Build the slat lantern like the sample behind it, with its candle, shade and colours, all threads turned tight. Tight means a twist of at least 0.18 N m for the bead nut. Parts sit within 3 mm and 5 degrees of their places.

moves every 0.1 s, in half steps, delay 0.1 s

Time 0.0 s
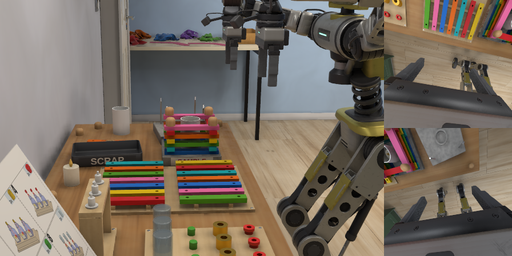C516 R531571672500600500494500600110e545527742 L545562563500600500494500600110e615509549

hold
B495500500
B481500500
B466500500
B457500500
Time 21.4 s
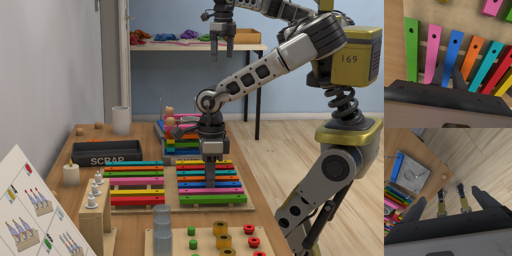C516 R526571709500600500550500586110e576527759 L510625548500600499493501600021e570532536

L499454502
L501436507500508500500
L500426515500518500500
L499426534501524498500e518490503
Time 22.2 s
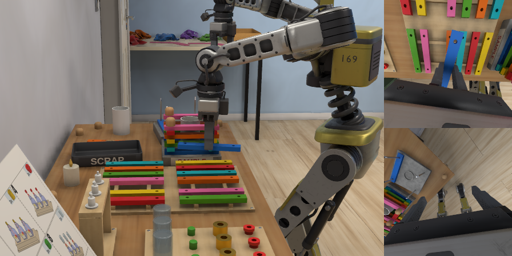C516 R526571709500600500550500586110e576527759 L510601560500600499515501599021e576527537

L494466597503532499500e451510498
L495472599502532501500e440516500
L496476602500532500500e427524499
L496480602500532500500
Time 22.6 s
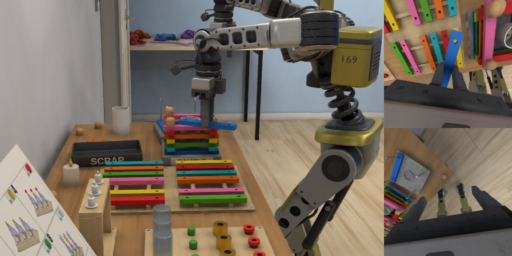C516 R526571709500600500550500586110e576527759 L509593583500600499542501591021e561531537

L494484601501532498500
L495486604503530499500
L495490604502530501500
L495492604500532500500
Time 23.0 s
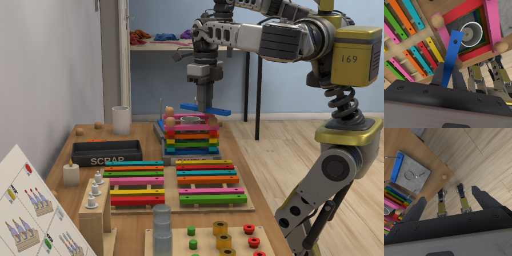C516 R526571709500600500550500586110e576527759 L508589603500600500560500580021e544536541

L495494604500532500500
L495496604500532500500
L495498604502532501500
L495502605503532499500e419534601
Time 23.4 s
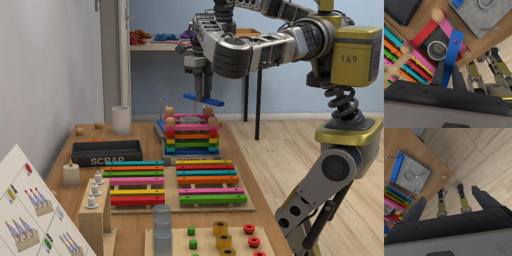C516 R526571709500600500550500586110e576527759 L507588625500600499577501563021e519548556

L495504604501532498500e431522604
L497506604500532500500e442502604
L497508604502532501500e454486600
L495512604502532501500e463486597
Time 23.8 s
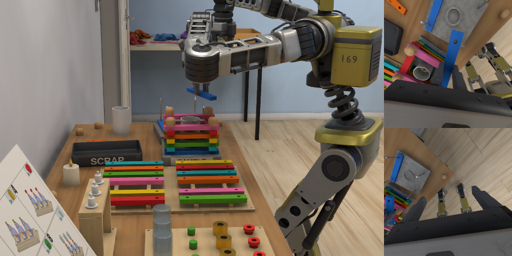C516 R526571709500600500550500586110e576527759 L506589648501600499590500543021e503553579

L495518599502530501500
L496526585502522501500
L498530566502512501500
L499530536
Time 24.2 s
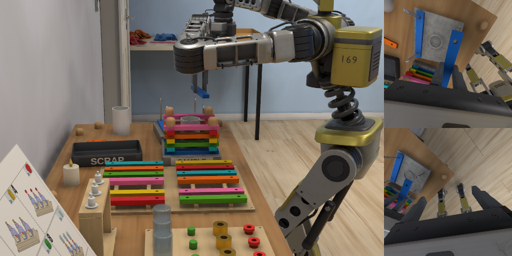C516 R526571709500600500550500586110e576527759 L506593671500600500598500522021e497553602

L499526513
L499516502
hold
hold
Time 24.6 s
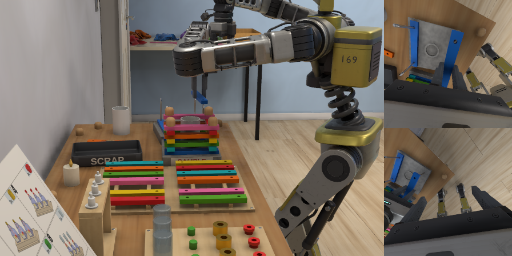C516 R526571709500600500550500587110e576527759 L505598674500600500598500521021e497555604

hold
L500506500
L500512500
L500516500
L500518500
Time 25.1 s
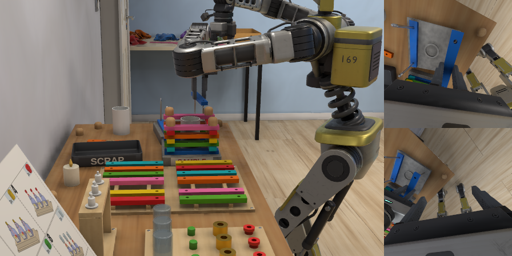C516 R526571709500600500550500586110e576527759 L505599674500600500598500521021e497556603

L500518500
L500516500
hold
hold
